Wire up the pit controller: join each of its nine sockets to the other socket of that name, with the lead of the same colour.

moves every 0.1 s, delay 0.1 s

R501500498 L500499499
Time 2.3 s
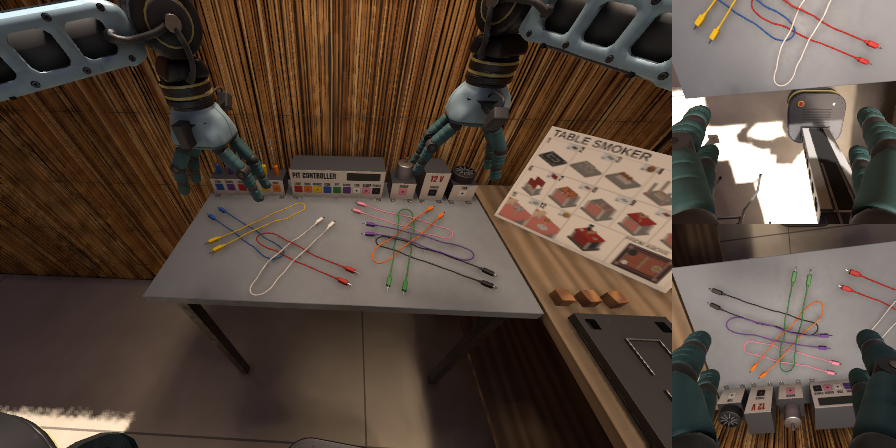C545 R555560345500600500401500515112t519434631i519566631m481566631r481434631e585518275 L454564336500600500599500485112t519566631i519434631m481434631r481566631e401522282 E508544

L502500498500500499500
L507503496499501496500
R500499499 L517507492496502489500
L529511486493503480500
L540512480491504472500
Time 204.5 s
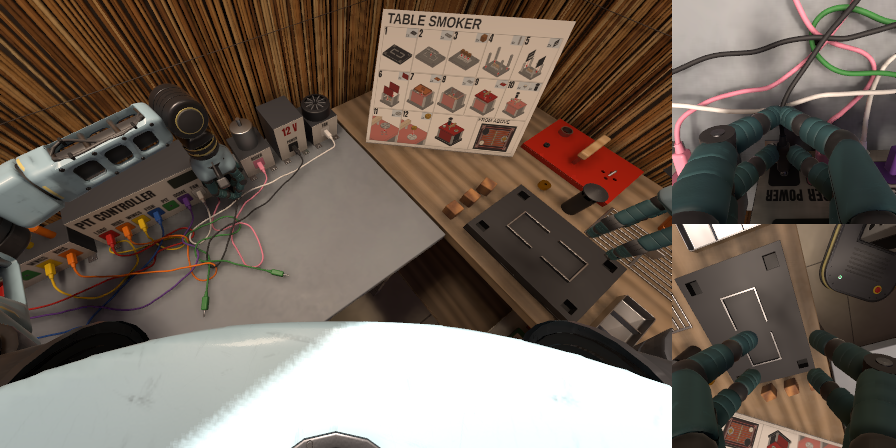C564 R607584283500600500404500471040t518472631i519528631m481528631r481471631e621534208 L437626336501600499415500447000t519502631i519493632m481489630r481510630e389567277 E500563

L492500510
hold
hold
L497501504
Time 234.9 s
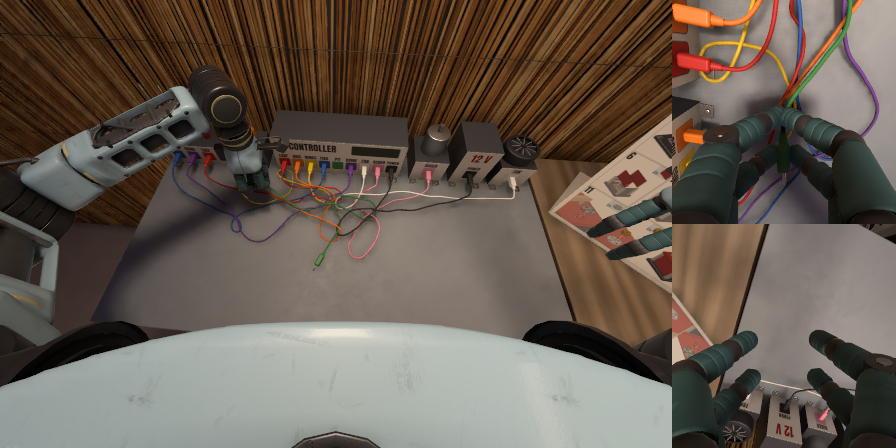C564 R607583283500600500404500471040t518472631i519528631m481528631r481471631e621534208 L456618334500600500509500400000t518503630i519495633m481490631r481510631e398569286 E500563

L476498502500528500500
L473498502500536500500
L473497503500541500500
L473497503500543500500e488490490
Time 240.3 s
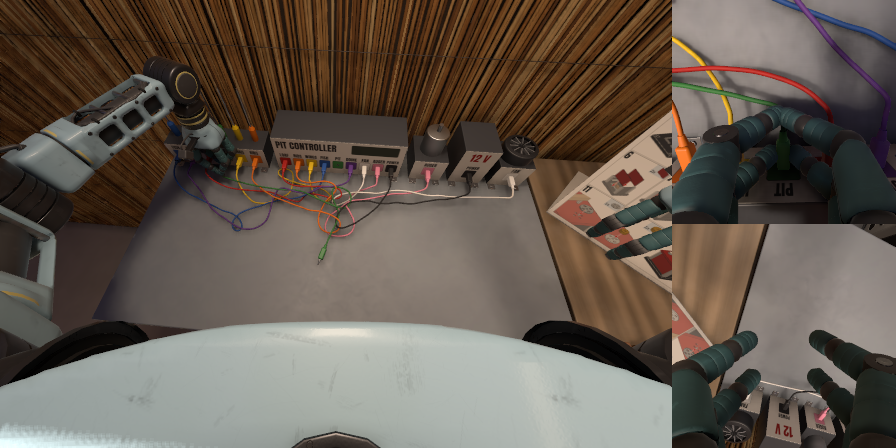C563 R607583283500600501404500471040t518472631i519528631m481528631r481471631e621534209 L427627356499600495401500513000t518502630i519495633m481489631r481510631e399567289 E500563

L499500496
hold
L500500497
hold
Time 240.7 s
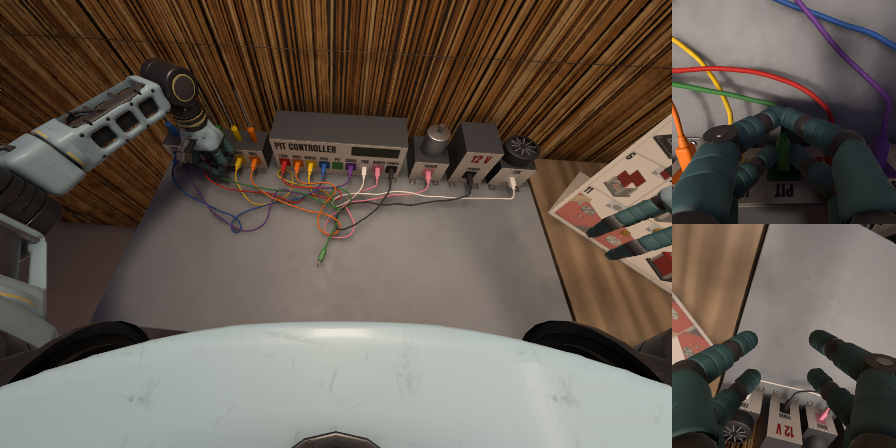C564 R607584283500600500404500471040t518472631i519528631m481528631r481471631e621534208 L427627354499600496401500513000t518503630i519495633m481489631r481510631e396565286 E500563

hold
hold
L500500498
L500500500
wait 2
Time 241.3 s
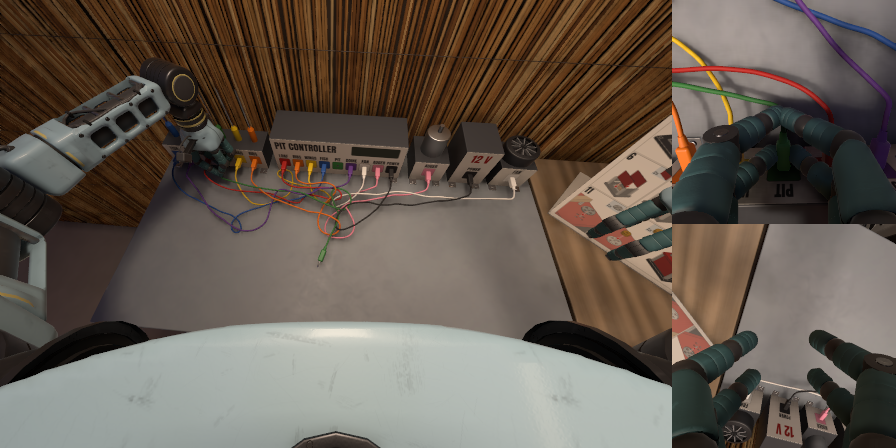C564 R607583283500600500404500471040t518472631i519528631m481528631r481471631e621534207 L427627354499600496401500513000t518503630i519495633m481489631r481510631e396565286 E500563

hold
R492504506500496500500 Lt500466470i500550441m500548451r500452449
R483508513500490500500 L499499499t500477482i500541462m500539468r500461467
R470514522500483500500 L499498499t500503497i500513488m500511492r500489492
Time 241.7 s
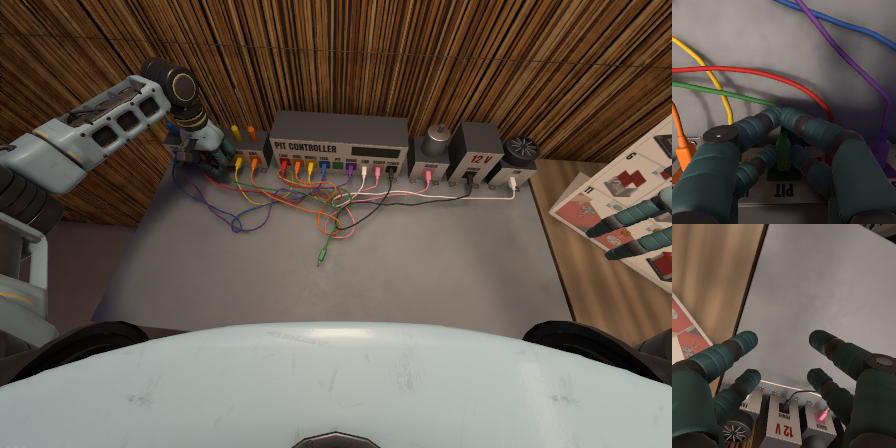C564 R606584283500600500405500470040t518472631i519528631m481528631r481471631e621535208 L427627354499600496401500513000t518503630i519495633m481489631r481510631e397565286 E500563

R460517527500477500500 L499496499t501522501i500481498m500486500r500515500
R452519528500472500500 L499487496t501523502i500475499m500482500r500519500
R447519525501468500500 L498477491i500472500m500480501r500520500
R444518520501466501500 L494467481t500508501i500485501m500489501r500510501
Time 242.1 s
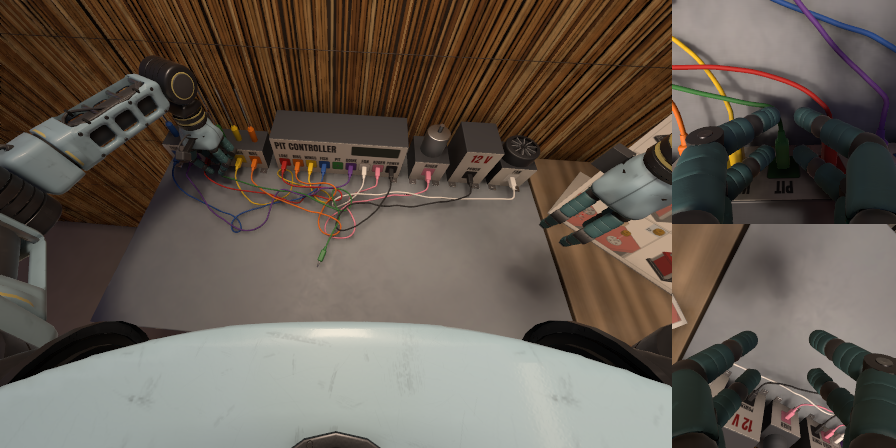C564 R593590293500600499416500446040t518472631i519528631m481528631r481471631e627539224 L427625354499600496401500513020t519520630i519484630m481481630r481520631e396565285 E500563

R442517515501465501500 L489461471501501499500i500496500m500497500r500502500
R440517511501464501500 L483463461501502499500i500502501m500501500
R439517508501463500500 L479468452500504500500
R439517505501461500500e478533561 L477473448500504500500r500499500
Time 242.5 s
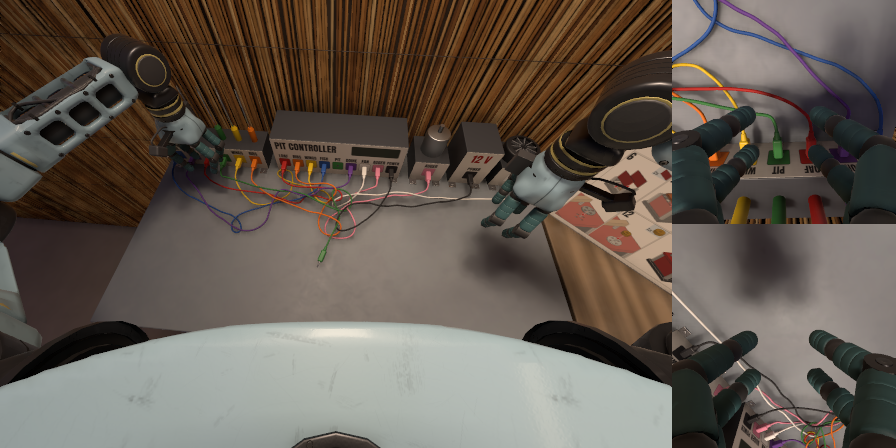C564 R573597300500600500447500415040t518472631i519528631m481528631r481471631e628551247 L423612345500600498401500514041t519528631i519470631m481471631r481529631e388560277 E500563

R440518502500460501500 L477476446499505500500
R441518497500459501500 L477476446499505499500
R442519492500458501500 L478476446499505499500
R445519487501456501500 L478475446499505500500
